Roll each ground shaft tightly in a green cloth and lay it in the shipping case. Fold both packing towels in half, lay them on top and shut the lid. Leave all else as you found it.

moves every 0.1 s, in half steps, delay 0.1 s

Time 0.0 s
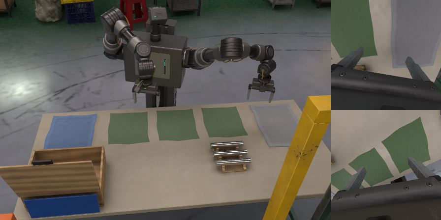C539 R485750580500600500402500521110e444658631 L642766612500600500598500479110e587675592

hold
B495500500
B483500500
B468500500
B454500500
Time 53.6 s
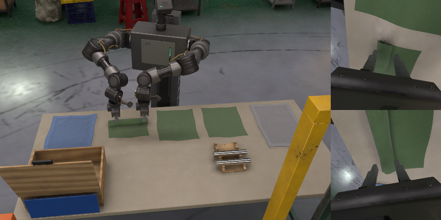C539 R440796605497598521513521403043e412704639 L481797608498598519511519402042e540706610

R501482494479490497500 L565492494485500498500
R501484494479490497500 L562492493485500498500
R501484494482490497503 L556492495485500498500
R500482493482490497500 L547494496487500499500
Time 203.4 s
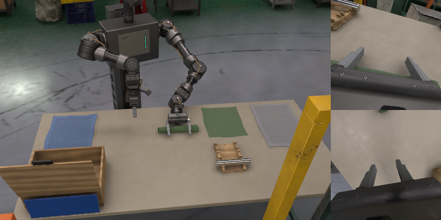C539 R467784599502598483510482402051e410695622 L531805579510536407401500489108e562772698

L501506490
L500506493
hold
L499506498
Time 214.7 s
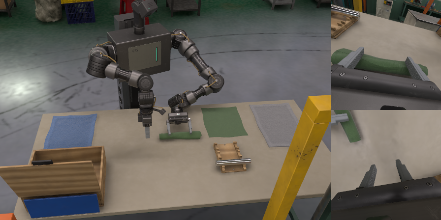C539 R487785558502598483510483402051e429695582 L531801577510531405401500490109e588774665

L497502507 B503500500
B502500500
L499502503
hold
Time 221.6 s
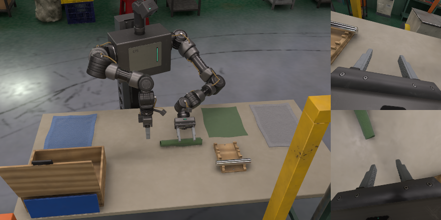C539 R487785557502598483510483402051e430695581 L540790555510537408401500490060e588774663

L526460522
L517472515
L509486506
L504494502
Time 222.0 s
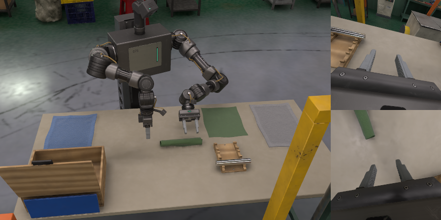C539 R487785557502598483510483402051e430695581 L545781560510537408401500490051e592773666

hold
hold
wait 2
L497500499498502501500e504492500
L495500496499506503500e511480498
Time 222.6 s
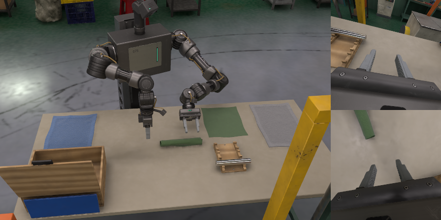C539 R487785557502598483510483402051e430695581 L546781560510537408401500490051e593773666

L495502496502508506500e518466495
L497504495504510510500e523456495
L502510499506510513500e528444496
L509516504510508515500e531434497
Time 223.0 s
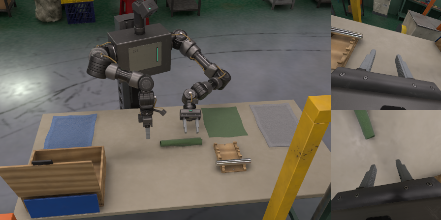C539 R487785557502598483510483402051e430695581 L545781559503538408400496495051e596767666

L521522510516506518500e533424500
L537528517525504520500e535416503
L558534527531498523500e538408511
L581540538538488526500e537404517
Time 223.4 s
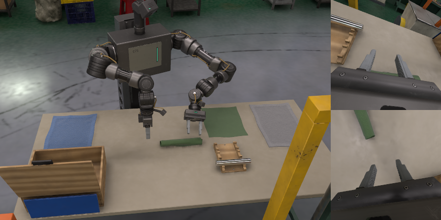C539 R487785557502598483510483402051e430695581 L550786562494549413401483497051e602753666

L603536553544476529500e536396522
L622530569547464529500e533396529
L640522586550452530500e530398536
L651512603551440532500e526400545
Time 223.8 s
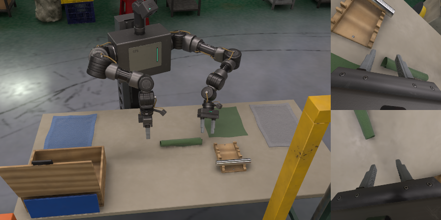C539 R487785557502598483510483402051e430695581 L571793573496571430409468473051e609733670

L653498616550430530500e521406548
L650488627547420529500e517412553
L642474637544412529500e514418555
L623468640539410527500e511426557
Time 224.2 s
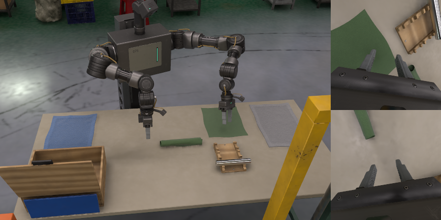C539 R487785557502598483510483402051e430695581 L602793597507590458443469424051e614715681

L607462641535410525500e508434557
L589460635530412521500e505444556
L570460624526416519500e502450551
L550464608522426517500e502462544
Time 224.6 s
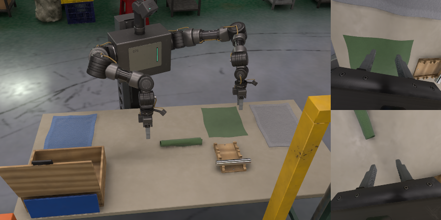C539 R487785557502598483510483402051e430695581 L622785625508598484503484401051e617702693

L535468592519436514500e502472537
L524474575515446512500e501478531
L516480554511460510500e499484524
L508486535508474505500e499490513
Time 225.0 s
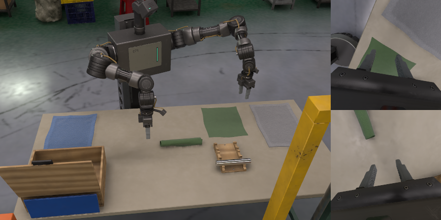C539 R487785557502598483510483402051e430695581 L629779642501600497545497411051e617696702

L504492517504488502500e499494506
hold
hold
hold
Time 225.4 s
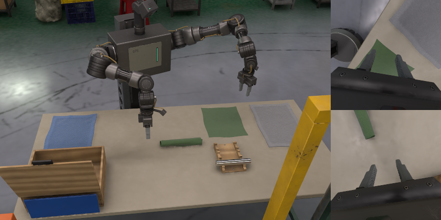C539 R487785557502598483510483402051e430695581 L629778645500600500552500415051e617694704

R511502502
R524504508
R542508514
R557512518500500500503
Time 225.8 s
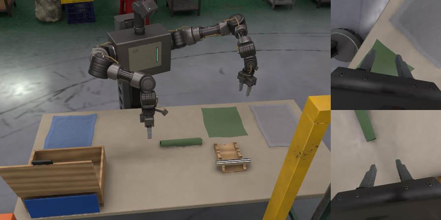C539 R490785558502598483510482402051e432695581 L629778645500600500552500415051e617694704

R571516521
R579516523
R583516525
R581516527e579516528
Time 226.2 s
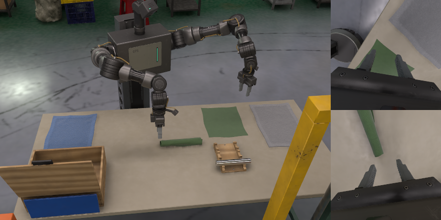C539 R505788562502599483510483402054e445698583 L629778645500600500552500415051e617694704

R580516525e580516532
R579516523e578518536
R576518523
R570518520
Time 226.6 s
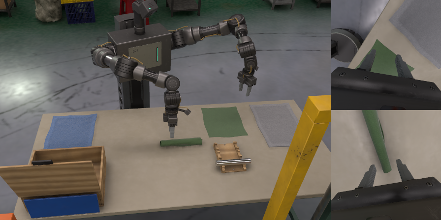C539 R521791567502598483510483402054e461702590 L629778645500600500552500415051e617694704

R555524512
R541528505
R524526501
R513520499
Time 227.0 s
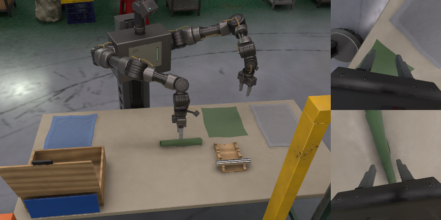C539 R531796570502599483510483402054e473708596 L630778645500600500552500415051e617694704

R506510498
hold
R500500500
hold
hold
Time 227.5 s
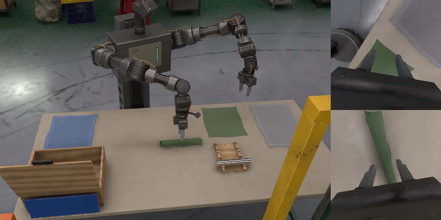C539 R533798569502598483510483402054e475711597 L630778645500600500552500415051e617694704

hold
R497504499
R497510499
R499516498500498500500
R499520498
R498526497
